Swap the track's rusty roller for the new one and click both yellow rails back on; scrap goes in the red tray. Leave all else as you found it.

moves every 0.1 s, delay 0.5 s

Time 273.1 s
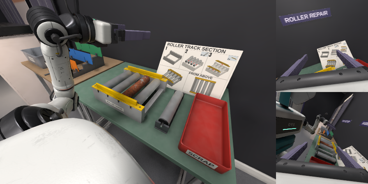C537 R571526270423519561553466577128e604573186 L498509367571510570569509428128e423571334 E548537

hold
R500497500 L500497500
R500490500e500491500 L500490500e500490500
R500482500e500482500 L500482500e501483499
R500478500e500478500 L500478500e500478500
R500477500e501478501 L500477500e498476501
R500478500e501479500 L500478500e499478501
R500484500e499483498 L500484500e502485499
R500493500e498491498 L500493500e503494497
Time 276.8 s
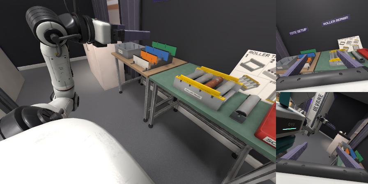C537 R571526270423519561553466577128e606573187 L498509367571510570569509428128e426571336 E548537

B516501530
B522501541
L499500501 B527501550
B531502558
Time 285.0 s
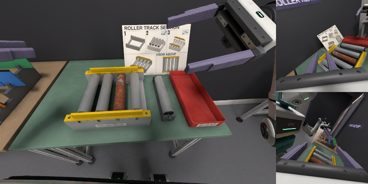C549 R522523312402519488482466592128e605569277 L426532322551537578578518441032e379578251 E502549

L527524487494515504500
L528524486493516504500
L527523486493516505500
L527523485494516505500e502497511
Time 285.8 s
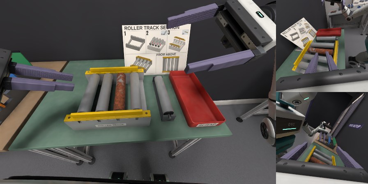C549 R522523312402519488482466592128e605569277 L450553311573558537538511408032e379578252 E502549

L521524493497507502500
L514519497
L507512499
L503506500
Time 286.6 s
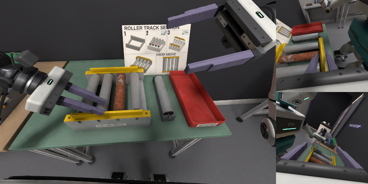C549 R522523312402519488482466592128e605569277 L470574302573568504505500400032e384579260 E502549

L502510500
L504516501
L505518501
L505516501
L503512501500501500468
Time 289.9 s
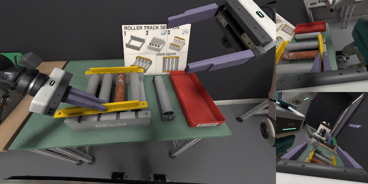C549 R522522312402519488482466592128e605569277 L468574305572568511515500401009e383580257 E502549

L453501521500481500500
L453502521500481500500
L453502521500481501500
L453501520500480501500
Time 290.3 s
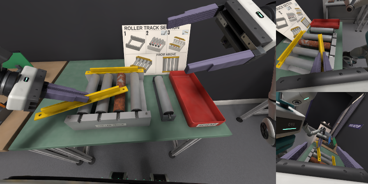C549 R522523312402519488482466592128e605569277 L450572314567568531542500409009e379580246 E502549

L454503520500480500500
L457510518500481500500
L462519516500481500500e509512491
L469530513500482501500e515518488
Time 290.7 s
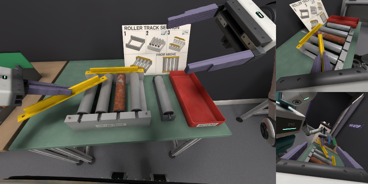C549 R522523312402519488482466592128e605569277 L429573323556567549566500425009e379581239 E502549

L476538509500484501500
L485544506500489500500
L492546503500494500500
L497540501
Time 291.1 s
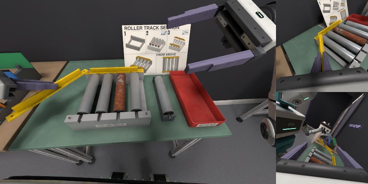C549 R522523312402519488482466592128e605569277 L409575332539568562585499448009e379582236 E502549

L500530500
L501518499
L500508499
L500502500
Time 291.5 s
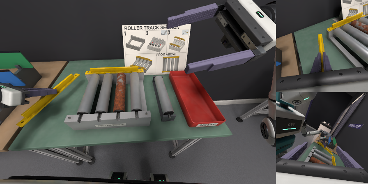C549 R522523312402519488482466592128e605569277 L398591336523568570595499469009e387590229 E502549

hold
hold
L500501500500500500523
hold
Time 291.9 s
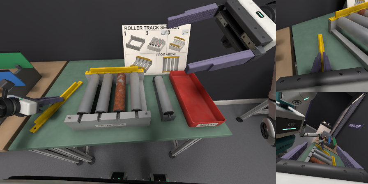C549 R522523312402519488482466592128e605569277 L397605337522568570596500470009e392594224 E502549

hold
hold
hold
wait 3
L500492500
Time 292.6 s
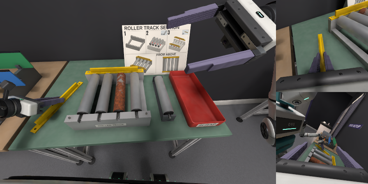C549 R522523312402519488482466592128e605569277 L397606336522568570596500470028e393594223 E502549

L501482501
L505471503500503500500
L510464506500506500500e484488522
L519463511501511499500e483485529
L528466515501515499500e482481533
L531468517500517499500e483479536
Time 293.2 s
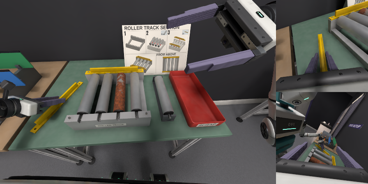C549 R522523312402519488482466592128e605569277 L397604336522568570596500470032e392594224 E502549

L533469517501518499500e486478538
L534474518501519499500e491479538
L536479520501519499500e498482540
L538487522501519499500e506487540
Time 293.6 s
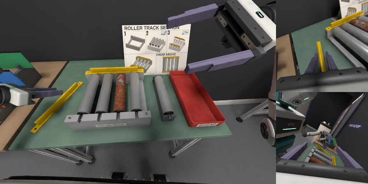C549 R522523312402519488482466592128e605569277 L402590339529567568592500461032e385589233 E502549

L540494523501519498500e514492541
L541497524502518498500e520495541
L542499525502518499500
L542500525501518499500
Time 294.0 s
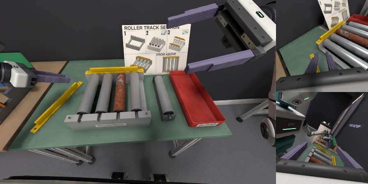C549 R522523312402519489482466592128e605569277 L417577347547567558578499438032e379579250 E502549

L541499524501518499500
L540499523502518499500
L540500523502518499500
L537504519501517499500
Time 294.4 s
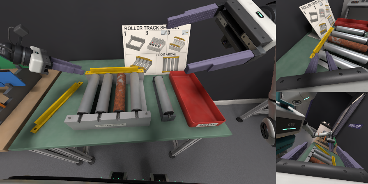C549 R522523312402519489482466592128e605569277 L434573357562565543557499418032e385574268 E502549

L532507514501516499500
L522508507501512499500
L513507502501507500500
hold
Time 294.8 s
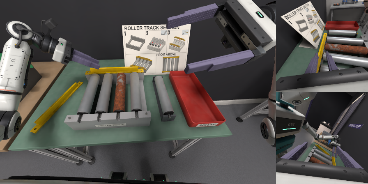C549 R522523312402519489482466592128e605569277 L452572367573564524532499405032e397567287 E502549

L501501500
L500500500500500500500
hold
hold
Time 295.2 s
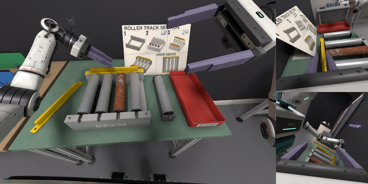C549 R522523312402519489483466592128e605569277 L466575373578562505508499400032e411558299 E502549

L501504500
L502509501
L504514501
L505517501
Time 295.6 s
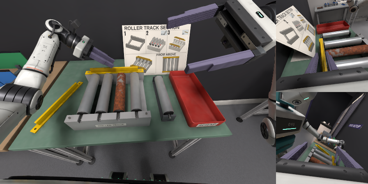C549 R522523312402519488482466592128e605569277 L467575373578563504505500400032e412558300 E502549

L505515500
L504511500500500500468
L502506500
L500503500
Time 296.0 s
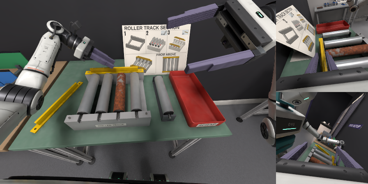C549 R522523312402519488482466592128e605569277 L468577373578563504505500400032e412559300 E502549

hold
hold
hold
hold
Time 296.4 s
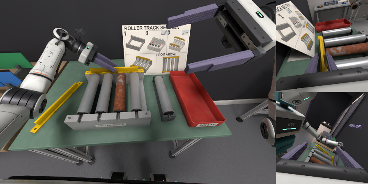C549 R522523312402519488482466592128e605569277 L470584374578563504505500400032e413561299 E502549

hold
hold
L500498500
L500495500
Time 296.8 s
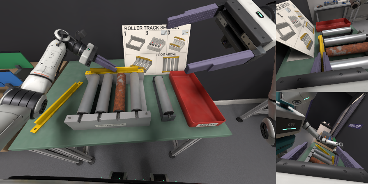C549 R522523312402519488482466592128e605569277 L470584373578563504505500400009e413562299 E502549

L500490500e503498502
L500484500
L500483500
L500489500
L500494500
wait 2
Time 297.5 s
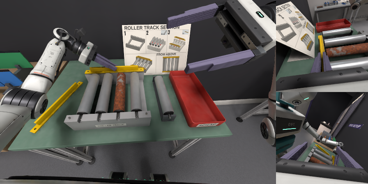C549 R522523312402519488482466592128e605569277 L470582373578562504505500400009e414562299 E502549

hold
R497502501499503500460 L494500499
R494505503498506499460 L487499497500499500500
R489509506496510499460 L477498495500497500500
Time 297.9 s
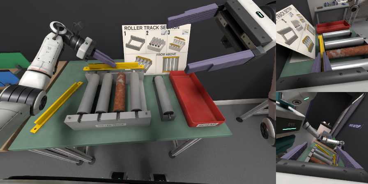C549 R522523312402519488482466592128e605569277 L470577374578563504505500400009e414559300 E502549

R485512508495514499460 L468498493500496500500
R483514509494516498469 L462498491500496500500
R483515510493517498500 L461497490500496500500
R483515510493518498500 L460498491500495500500
R483515510494518498500 L460497491500495500500
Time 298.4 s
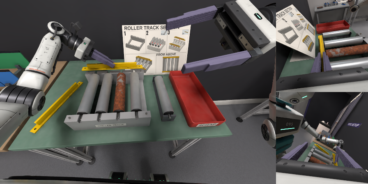C549 R521524313402519493486467594114e605570276 L467577373578563504506500400009e412559299 E502549

R484515510494517498500 L460497491499496500500e484500487
R485515509494517498500 L460498491499496500500
R485515509494518498500e494499508 L462499492500496500500
R484515509493518498500 L465497493500496500500
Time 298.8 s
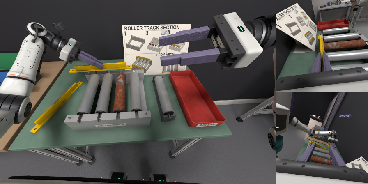C549 R514530317403522514508476597061e609572270 L451576370577563510512500401009e402562293 E502549

R484515509493518498500 L474498495500497500500
R485516509494517498500 L484499496500498500500
R486516509494517498500 L493500498
R486515509493518498500
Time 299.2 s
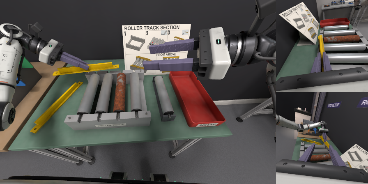C549 R506537321411528537534485593061e611571269 L433575366576563515520500402009e393562287 E502549

R486515509493518498500 L500500500
R487515508494518498500
R487516507494518498500
R486516507493518498500e464484521
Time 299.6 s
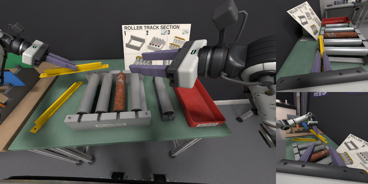C549 R499543325425535556557492582061e603572276 L421574363576563519524500403009e388560283 E502549

R486516507493517498500e470473522
R486515506494517498500e470470521
R486516505493517498500e468470518
R486516505493517498500e466470514
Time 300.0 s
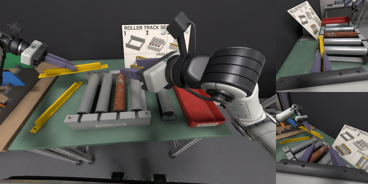C549 R493550329443543570577498564061e587572287 L421575363575563519524500403009e388560283 E502549

R487516505493517498500e465472510
R487516505494517498500e465477506
R489520505495514498500e475480504
R492525506496509499500e485484502
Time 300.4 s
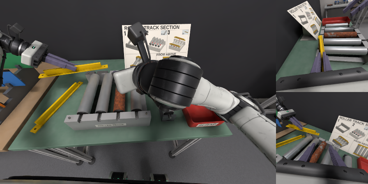C549 R486558332465552578591501541061e572562296 L421575363575563519524500403009e388560283 E502549

R496530508497505500500e498489502
R498532508e504490502
R500526506e506490502
R500516503e505489502
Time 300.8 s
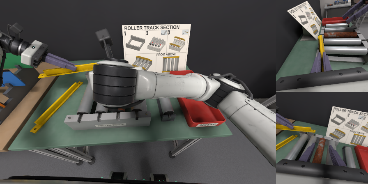C549 R480565335488560579599501514061e556550301 L421575363575563519524500403009e388560283 E502549

R500508501 Le498498498
hold
R500500500
hold
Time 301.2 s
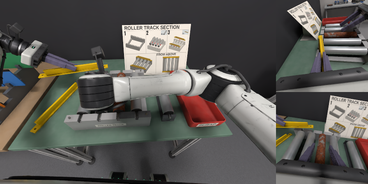C549 R478578338497563577600500504061e553544302 L421574363576563519524500403009e388560283 E502549

R500501500
R500506501e498496500
R500512502e500491501
R499519504e499488501
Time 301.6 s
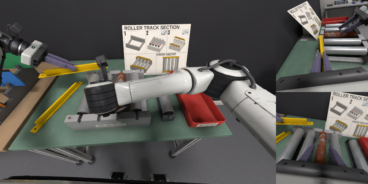C549 R478582339496563577600500505061e554541302 L421575363576563519524500403009e388560283 E502549

R500525505e497495500
R500521504
R500516502500500500460
R500509501500500500460
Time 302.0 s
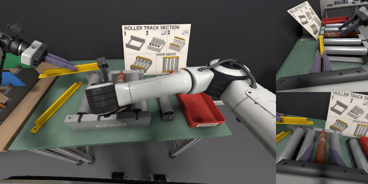C549 R478584340496563577600500505061e554541303 L421575363576563519524500403009e388560283 E502549

R500503500500500500460
R500501500500500500460
R500501500500500500490
R500501500500500500490
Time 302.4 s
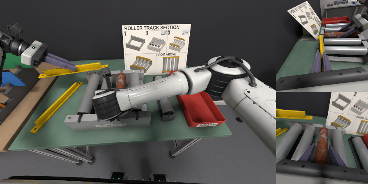C549 R478594341496563577600500505061e554539303 L421575363576563519524500403009e388560283 E502549

R500501500500500500490
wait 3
R500496500
R500490500
R500478500
R501469500500500500500
R501469500
R501476500
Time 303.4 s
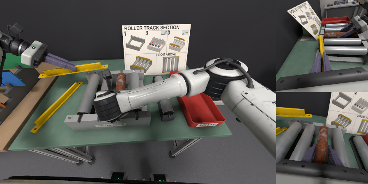C549 R478595342496563577600500505050e554540303 L421575363576563519524500403009e388560283 E502549

R501486499
hold
R500498500
hold
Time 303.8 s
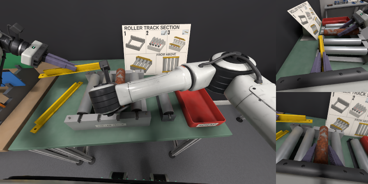C549 R478586341496564577600500505050e554537303 L421575363576563519524500403009e388560283 E502549

R501498500
R506495500
R514491500
R527488501
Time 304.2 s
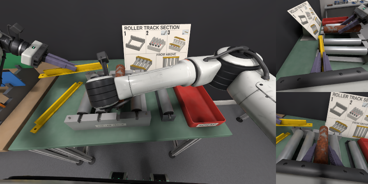C549 R478581341496564577600500505050e555533303 L421575363576563519524500403009e388560283 E502549

R540489502
R548493503e548493495
R551497503e552495491
R553499503e554497486
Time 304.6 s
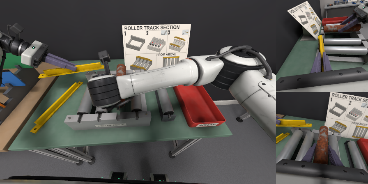C549 R480580342496564577600500505050e556533303 L421575363576563519524500403009e388560283 E502549

R553501503e555498481
R553501503501501500500e553500476 Le500500499
R553500503e553500471
R553500502e550499466
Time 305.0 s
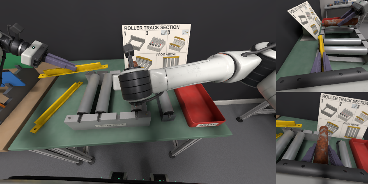C549 R498577343495564577600500506050e573531302 L421575363576563519524500403009e388560283 E502549

R553501502e547501461
R552501503e544502457
R551503503e540503454
R550509502e534506454
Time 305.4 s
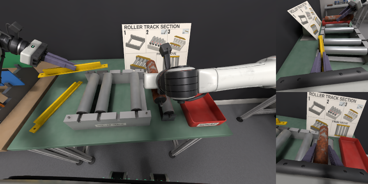C549 R522577344495563578600501506050e597530293 L421574363576563519524500403009e388560283 E502549

R548516502e526507456
R545520502e519506460
R540522502e514506466
R529517501
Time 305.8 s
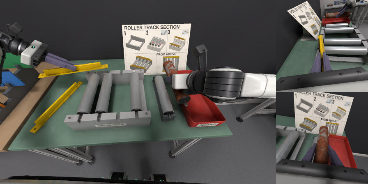C549 R546579345495563577600501506050e619531275 L421574363576563519524500403009e388560283 E502549

R518510500
R508503500
hold
hold
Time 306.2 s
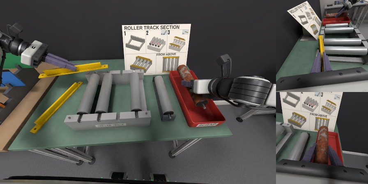C549 R566587346496563578600500505050e631534255 L421575363576563519524500403009e387560283 E502549

hold
hold
hold
R500497499
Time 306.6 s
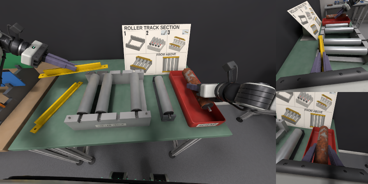C549 R573592346496563577600500505050e634535248 L421575363576563519524500403009e388560283 E502549

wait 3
R500504500
R499511500
R499520500
R500525499
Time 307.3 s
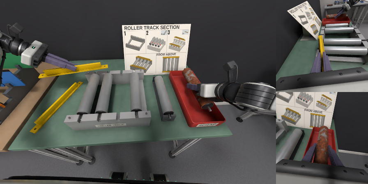C549 R573591346496563577600500505050e634535248 L421575363576563519524500403009e387560283 E502549

R500523499
R500517499
R500509499
R500504499
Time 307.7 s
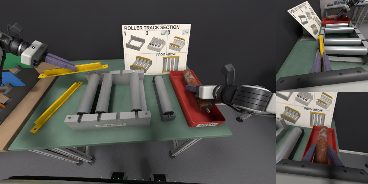C549 R573595347496563578600500505050e633536248 L421575363576563519524500403009e387560283 E502549

hold
hold
R500500500500500500520
hold
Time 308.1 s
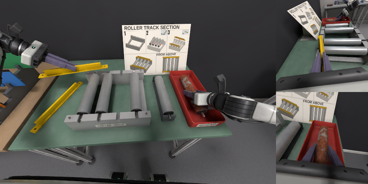C549 R573605346496563577600500505050e633540250 L421575363576563519524500403009e387560283 E502549

hold
hold
hold
hold
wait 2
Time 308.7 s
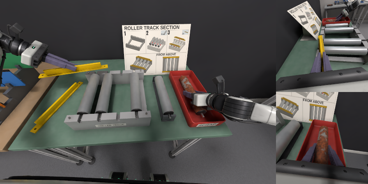C549 R573606347496563577600500505050e632540250 L421575363576563519524500403009e388560283 E502549

hold
hold
hold
hold
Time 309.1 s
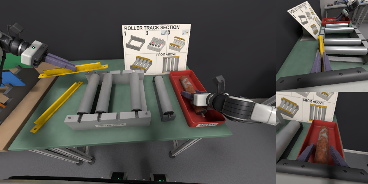C549 R573606347496563578600500505070e632540250 L421575363576563519524500403009e388560283 E502549

R500493500
R499484500
R498472500e502487498
R496464499
R486467498
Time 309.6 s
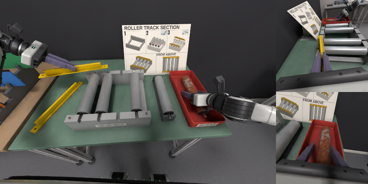C549 R573606347496563577600500505070e633540250 L421575363576563519524500403009e388560283 E502549

R474477496
R462488495499500500500
R454496495
R450500494499500500500e471500549
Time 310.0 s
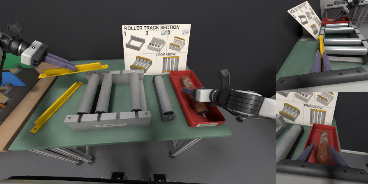C549 R573596347496563578600500505070e633537250 L421575363576563519524500403009e388560283 E502549

R450500494498500500500
R455502494
R463506495499500500500
R477507497
